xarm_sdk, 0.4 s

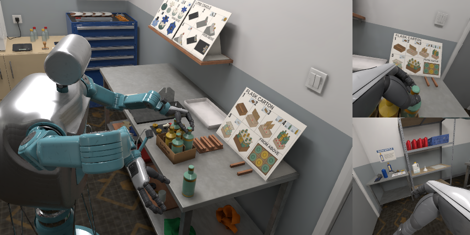R 456 -308 221, 77 -15 -61, -19 -98 0, 96, tips 15 -12 123, 21 106 124, 4 106 125. L 598 179 152, 45 -65 -61, -82 -57 1, 16, tips 15 -28 124, 21 -59 126, 4 -59 125. Base. Camera 387 -973 872, 11 86 -49, 99 -8 8
right.set_servo_cartesian([456.0, -308.3, 221.0, 179.6, -52.1, -10.5])
right.set_gripper_position(850)
right.move_thumb(15.0, -12.0, 123.1)
right.move_index(21.2, 105.6, 124.3)
right.move_middle(4.0, 106.3, 125.3)
left.set_servo_cartesian([597.9, 179.4, 151.8, 178.6, -52.4, -53.9])
left.set_gripper_position(138)
left.move_thumb(15.1, -28.4, 124.3)
left.move_index(20.6, -58.7, 125.9)
left.move_middle(3.6, -59.4, 125.3)
base.move(0.0, 0.0, 0.0)

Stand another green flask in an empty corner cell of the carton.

right.set_servo_cartesian([455.9, -308.4, 221.3, 179.6, -52.1, -10.5])
left.set_servo_cartesian([598.0, 178.9, 134.9, 178.7, -52.4, -53.8])
left.set_gripper_position(5)
left.move_thumb(17.5, -45.4, 119.2)
left.move_index(20.1, -47.0, 121.8)
left.move_middle(4.3, -54.1, 123.5)
